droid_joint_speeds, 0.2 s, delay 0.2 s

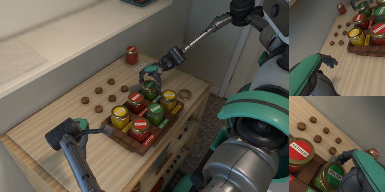R joints 103 42 -119 112 45 -57 88, 507 -109 123, -1 0 -100, 100 4 -1, 85, tips 15 -3 124, 24 96 126, 6 96 125, -10 41 63, -22 39 58. L joints 89 86 -92 107 106 -49 -33, 464 339 190, 1 0 -100, -71 71 0, 90, tips 15 6 124, 23 -99 125, 6 -99 126, -10 -40 66, -22 -39 60. Torso joints 275. Base. Camera 76 574 812, 41 -60 -69, -81 -59 4

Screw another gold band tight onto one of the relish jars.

[0.46, -0.09, -0.59, -0.22, 1.17, 0.99, -1.74, 0.11, 0.000, 0.000, 0.000, 0.000, 0.000, 0.000, 0.000, 0.000, 0.000, 0.000, 0.000, 0.000, 0.000, 0.000, 0.000, 0.00, 0.01, 0.00, 0.02, -0.01, 0.00, 0.01, 0.05, 0.000, 0.000, 0.000, 0.000, 0.000, 0.000, 0.000, 0.000, 0.000, 0.000, 0.000, 0.000, 0.000, 0.000, 0.000, -0.001, 0.000, 0.000, 0.00]
